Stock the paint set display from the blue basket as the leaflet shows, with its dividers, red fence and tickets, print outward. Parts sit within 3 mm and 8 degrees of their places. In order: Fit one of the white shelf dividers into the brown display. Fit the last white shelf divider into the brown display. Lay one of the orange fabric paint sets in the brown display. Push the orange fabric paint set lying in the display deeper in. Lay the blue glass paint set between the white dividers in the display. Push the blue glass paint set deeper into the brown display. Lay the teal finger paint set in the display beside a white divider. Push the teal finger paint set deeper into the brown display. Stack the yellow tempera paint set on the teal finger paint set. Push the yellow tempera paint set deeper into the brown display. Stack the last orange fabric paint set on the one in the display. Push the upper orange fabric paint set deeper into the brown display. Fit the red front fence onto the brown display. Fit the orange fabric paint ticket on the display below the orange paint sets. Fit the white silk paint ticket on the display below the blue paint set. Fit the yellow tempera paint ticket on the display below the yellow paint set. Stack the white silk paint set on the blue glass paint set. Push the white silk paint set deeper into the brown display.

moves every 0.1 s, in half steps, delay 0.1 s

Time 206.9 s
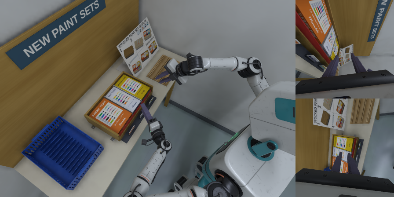C559 R524685389451582529570557458022e631644380 L503713360459511590489401507050e494681238

done
